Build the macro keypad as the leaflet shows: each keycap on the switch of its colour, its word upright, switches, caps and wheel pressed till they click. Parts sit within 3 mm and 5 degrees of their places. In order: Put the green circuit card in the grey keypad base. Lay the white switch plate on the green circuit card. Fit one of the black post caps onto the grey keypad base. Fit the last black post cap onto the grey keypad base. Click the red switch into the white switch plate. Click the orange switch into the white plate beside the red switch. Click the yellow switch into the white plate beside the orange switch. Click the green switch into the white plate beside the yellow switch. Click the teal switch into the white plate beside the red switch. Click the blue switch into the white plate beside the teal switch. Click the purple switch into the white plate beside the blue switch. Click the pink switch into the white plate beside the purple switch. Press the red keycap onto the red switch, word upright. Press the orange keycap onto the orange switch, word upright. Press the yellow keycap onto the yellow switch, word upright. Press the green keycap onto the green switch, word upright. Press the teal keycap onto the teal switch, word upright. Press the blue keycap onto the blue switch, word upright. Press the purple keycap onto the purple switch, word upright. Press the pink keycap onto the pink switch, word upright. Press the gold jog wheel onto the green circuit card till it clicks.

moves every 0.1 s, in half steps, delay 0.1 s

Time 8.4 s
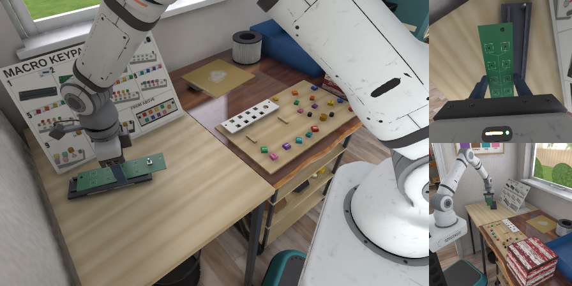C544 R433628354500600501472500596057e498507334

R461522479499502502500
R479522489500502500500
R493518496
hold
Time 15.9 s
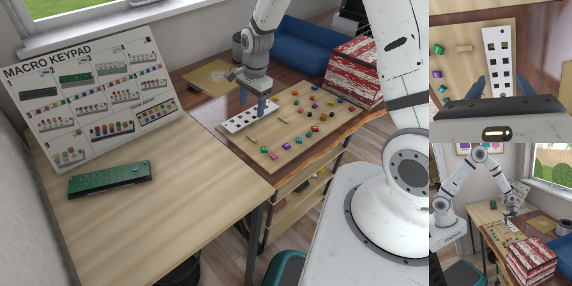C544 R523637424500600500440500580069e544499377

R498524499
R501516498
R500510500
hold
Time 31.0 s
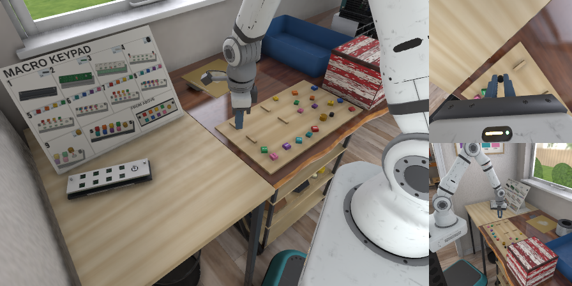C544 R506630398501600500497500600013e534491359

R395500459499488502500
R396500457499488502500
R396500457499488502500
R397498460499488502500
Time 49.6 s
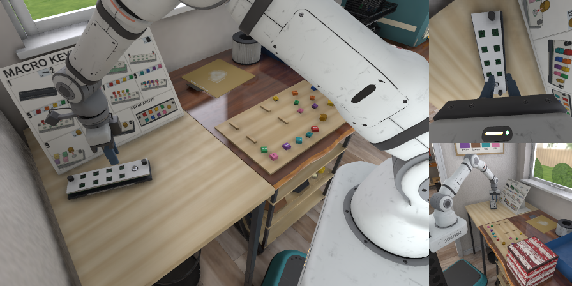C544 R434630372504600501473500596026e498512343

R612500536
R612500536503500495500
R612500536503500495500
R611500538501502494500
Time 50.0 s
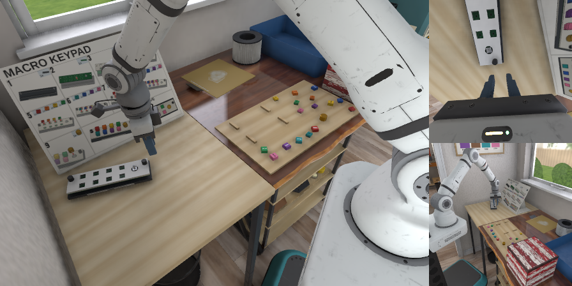C544 R457630380507600502473500596026e509502348

R611500538501502494500
R610500537501500494500
R611500535
R612500536500500496500
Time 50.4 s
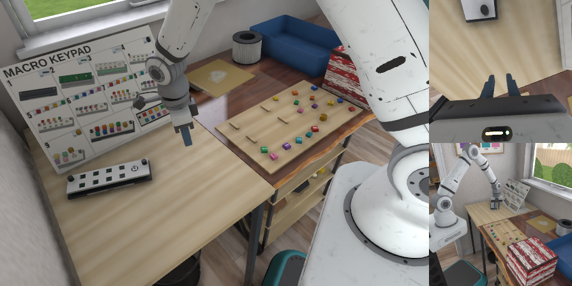C544 R481630388510599503474500596026e519496352

R614500537503500495500
R611500538503500495500
R611500535501502494500
R611498538501502494500
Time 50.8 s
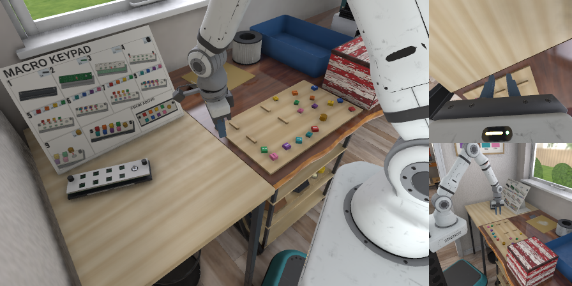C544 R504630395513599503474500597026e530492357

R611498538503500495500
R611498538503500495500
R612500536501500494500
R611500538501500494500
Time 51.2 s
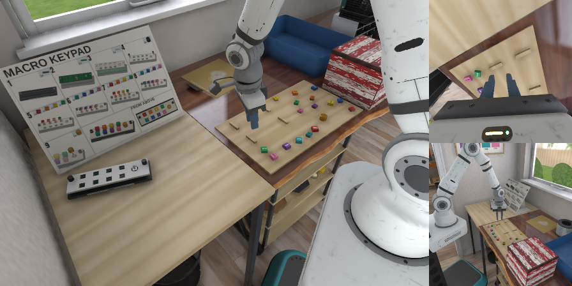C544 R528630403516599504474500597026e542490362

R611500538503500495500
R611498538503500495500
R611498538501500494500
R611500538501502494500
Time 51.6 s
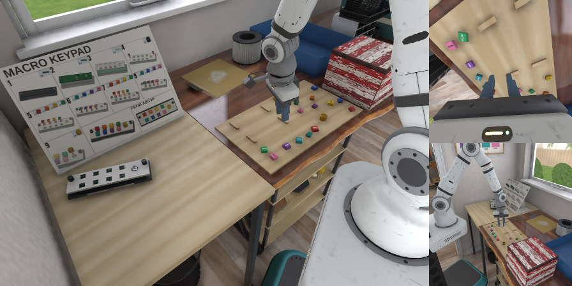C544 R551630411519598505474500597026e554489367

R613500539501502494500
R613498539503500495500
R613498539503500495500
R611498538503500495500
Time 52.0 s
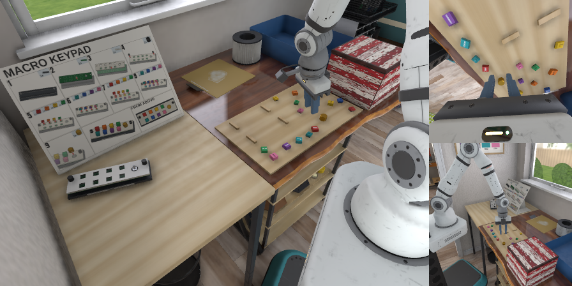C544 R574630418521598506475500597026e567490371

R611498538502500492500
R610500537
R599504536501500494500
R586508531
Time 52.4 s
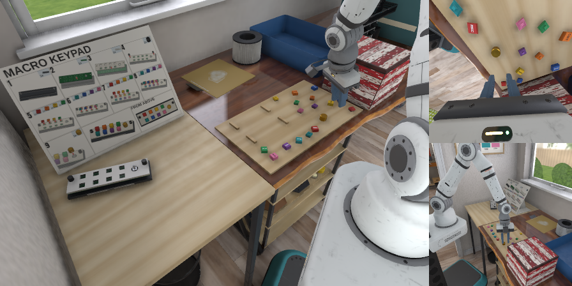C544 R597630425524597506475500597026e578492375

R565518524502500496500
R547524519502502496500
R526524512
R509518505
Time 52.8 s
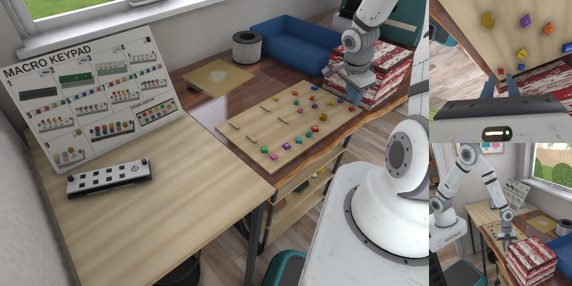C544 R607635429526596507475500597026e584497379

R502510501
hold
hold
hold
hold
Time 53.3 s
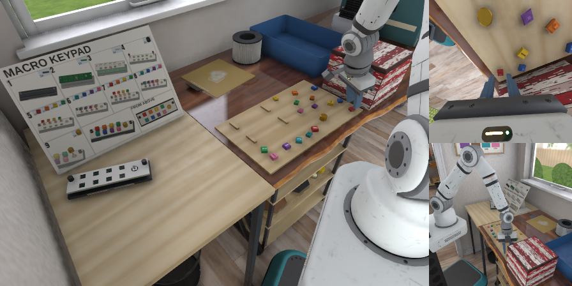C544 R607636429527596507475500597026e584498380

R502508501
R502516501
R502518501
R502516501
R500512500
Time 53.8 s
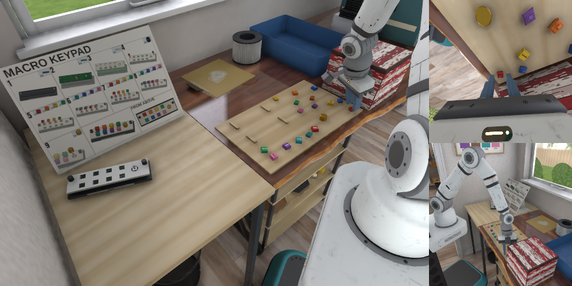C544 R607639429527596507475500597026e585500382

R500508500
hold
hold
R500500500500500500474
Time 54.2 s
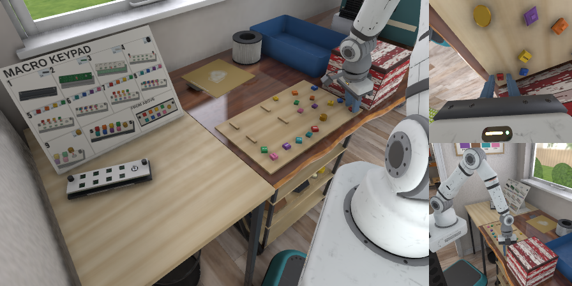C544 R607640429527596507475500597026e585500383

hold
hold
hold
hold
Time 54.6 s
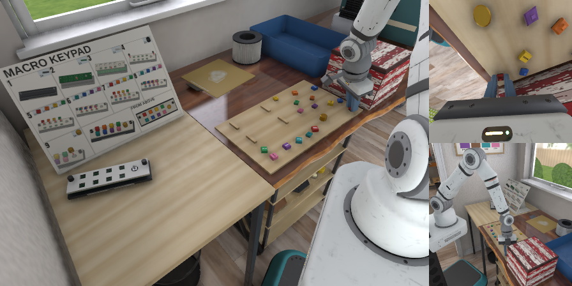C544 R607640429527596507475500597015e585501383

hold
R500482500
R495464497500504500500
R476454489500516500500
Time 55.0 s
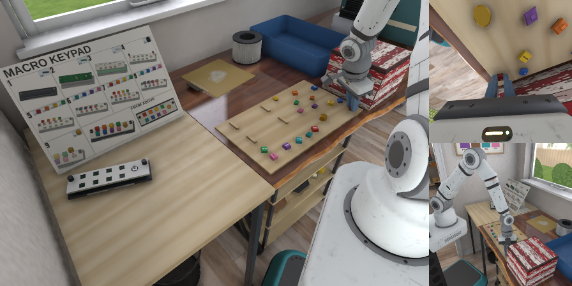C544 R607638429527596507476500597000e584498381

R457452483500526500500
R465470488500520500500
R487490495
hold
